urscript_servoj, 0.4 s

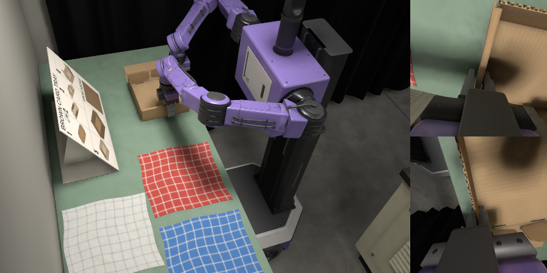R joints 99 96 66 141 -73 -98 -15, 318 -317 22, 0 -1 -100, 100 3 0, 6. L joints 96 -15 73 73 -51 -95 116, 394 -158 24, -1 8 -100, 4 -100 -8, 21. Torso joints 683. Base. Camera 706 937 1185, -26 -60 -75, -94 33 7
servoj([1.7352, 1.6685, 1.1478, 2.4687, -1.2703, -1.7094, -0.2601]) # right
rq_move(238) # right
servoj([1.6683, -0.2544, 1.2803, 1.2808, -0.8870, -1.6502, 2.0307]) # left
rq_move(199) # left
set_torso([0.683])
set_base([0.000, 0.000, 0.0000])

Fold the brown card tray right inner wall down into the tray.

servoj([1.7352, 1.6683, 1.1476, 2.4665, -1.2692, -1.7079, -0.2628]) # right
rq_move(254) # right
servoj([1.6481, -0.1944, 1.3097, 1.3466, -0.9574, -1.5820, 2.0201]) # left
set_torso([0.682])
set_base([0.000, 0.000, 0.0002])
